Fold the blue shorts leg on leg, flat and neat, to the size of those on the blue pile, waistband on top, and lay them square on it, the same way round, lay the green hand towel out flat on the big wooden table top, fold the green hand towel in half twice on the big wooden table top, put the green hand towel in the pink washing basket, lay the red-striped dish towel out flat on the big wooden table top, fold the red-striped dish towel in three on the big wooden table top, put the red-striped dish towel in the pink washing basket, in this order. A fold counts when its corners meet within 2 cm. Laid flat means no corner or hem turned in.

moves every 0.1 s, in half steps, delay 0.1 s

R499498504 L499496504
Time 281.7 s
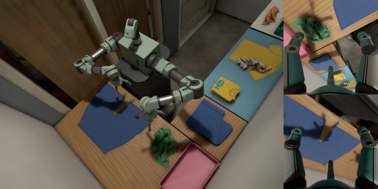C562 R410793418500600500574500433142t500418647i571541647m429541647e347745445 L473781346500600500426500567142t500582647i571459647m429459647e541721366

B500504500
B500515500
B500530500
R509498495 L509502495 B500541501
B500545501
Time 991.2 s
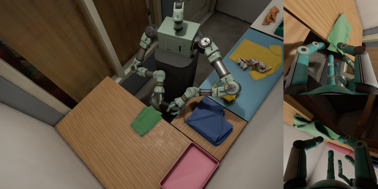C562 R481846402483553417597493475046t500469646i527516646m473516646e436829491 L505836379426556463450417475038t500527647i523487646m477487646e610771389

R518528491470522475500e533528522 L504488490500502498500
R518528491472522475500e535528518 L504488489500504498500
R518528491472522473500e542528517 L504488490
R520528491472522473500e546528518 L504490490500504498500
R517528493474520475500e544524514 L504490490
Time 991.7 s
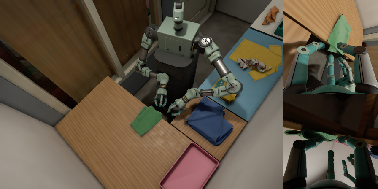C562 R485852399477538411587467464046t500469646i527516646m473516646e444835496 L506834376426557465449418476038t500527647i523487646m477487646e611768389

R517524493477518480500e536516502 L504492490
R511518496482514485500e523508494 L501492492500502500500
R509510497488510488500e514502488
R504506499493506493500 L500494500
hold
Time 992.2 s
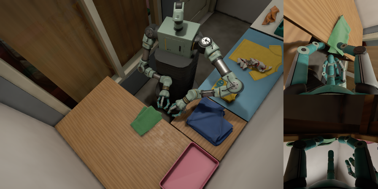C562 R488856397472530409579453460046t500469646i527516646m473516646e450838495 L506833374425557466448418476038t500527647i523487646m477487646e612766389

R500498502
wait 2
R497500495
R494504489
R489506480
R488508476
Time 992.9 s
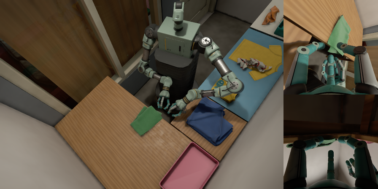C562 R487857396471530409578452460046t500469646i527516646m473516646e450837494 L506833374425557466448418476038t500527647i523487646m477487646e612766389

R489506472
R489502470
R487498467498498500500
R489498468
R490498474
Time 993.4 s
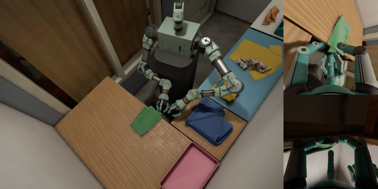C562 R485858389472529409578452461046t500469646i527516646m473516646e450835490 L506833374425557466448418476038t500527647i523487646m477487646e612766389

R493496481500500500500e498488477
R496498489
hold
hold
R500496502
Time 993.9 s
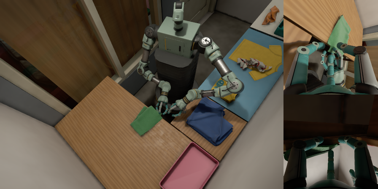C562 R484858385472529408579452461046t500469646i527516646m473516646e449834487 L506833374425557466448418476038t500527647i523487646m477487646e612766389

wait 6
R500496502t500504500i496498500m504497500
hold
R502494502t500504500
Rt500504500i496498500m504498500
R500494502t500504500i497498500m504498500
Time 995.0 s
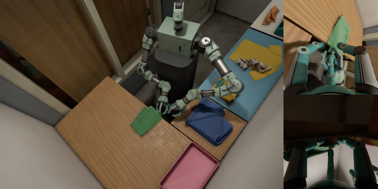C562 R484858385472529408579452461038t500473646i523514646m477513646e449834487 L506833374425557466448418476038t500527647i523487646m477487646e612766389

R500494502t500504500i497498500m504498500
Rt500504500i496497500m504498500
R500492502t500504500m504498500
Rt500504500i496498500m504498500
R499492504t500504500i496498500m504497500
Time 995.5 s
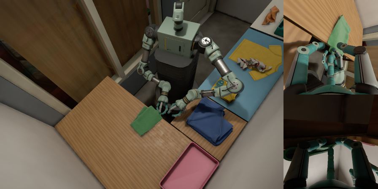C562 R484857385472529409579452461025t500480646i518511646m483510647e449834487 L506833374425557466448418476038t500527647i523487646m477487646e612766389

Rt500504500i496498500m504497500
R499494504t500504500i496498500m504497500
R500496502t500504500i496497500m504498500
Rt500504500i496497500m504498500
Rt500504500i496497500m505498500
